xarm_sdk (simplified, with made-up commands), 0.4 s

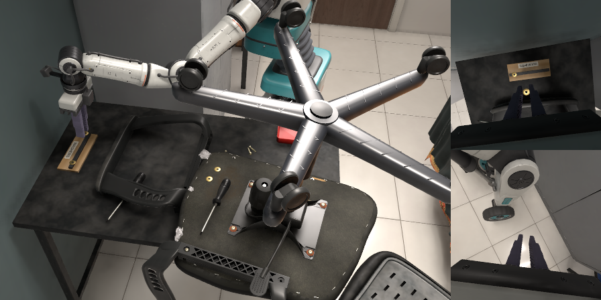R 87 -365 449, 16 24 -96, 94 -34 8, 18. L 423 676 864, 8 2 -100, 25 -97 0, 18. Base. Camera -379 1453 1845, 27 -64 -72, -91 -41 2
right.set_servo_cartesian([87.3, -364.9, 448.8, 175.5, -16.2, 71.1])
right.set_gripper_position(118)
left.set_servo_cartesian([423.5, 675.9, 864.1, 180.0, -5.0, 14.5])
left.set_gripper_position(119)
base.move(0.0, 0.0, 0.0)

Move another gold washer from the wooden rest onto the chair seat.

right.set_servo_cartesian([88.3, -364.5, 448.8, 175.5, -16.2, 71.1])
left.set_servo_cartesian([420.8, 677.5, 864.1, 180.0, -4.9, 14.7])
left.set_gripper_position(103)
base.move(0.0, 0.0, 9.0)
